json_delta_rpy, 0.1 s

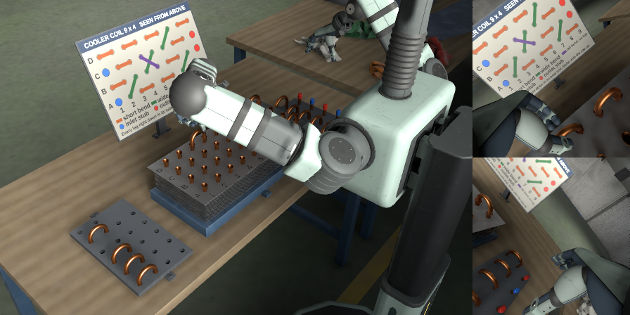R 466 -378 1116, 0 1 -100, 100 1 0, 81, tips 13 -10 103, 18 89 104, 3 90 105, -11 90 102. L 565 110 1048, -9 -23 -97, -100 1 9, 19, tips 12 -3 104, 16 -35 97, 4 -35 94, -8 -27 57. Base. Camera -271 883 1838, 51 -59 -63, -75 -66 0

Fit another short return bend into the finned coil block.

{"left": {"position": {"x": -2.7, "y": 14.1, "z": 2.9}, "rotation": {"roll": 0.2, "pitch": 0.2, "yaw": 0.0}}}
